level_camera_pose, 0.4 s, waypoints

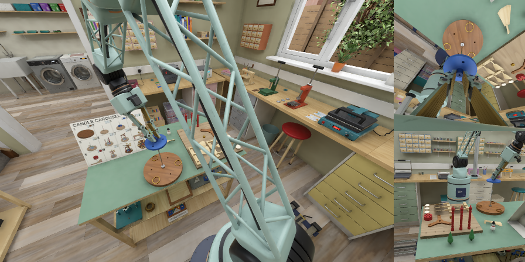R -222 463 498, 43 87 -25, 50 0 87, 21. Base. Camera 758, 0 65 76, 100 0 0
R444616375543587475550500587021 B500500500

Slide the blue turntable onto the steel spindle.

R444619375543587475549500587013
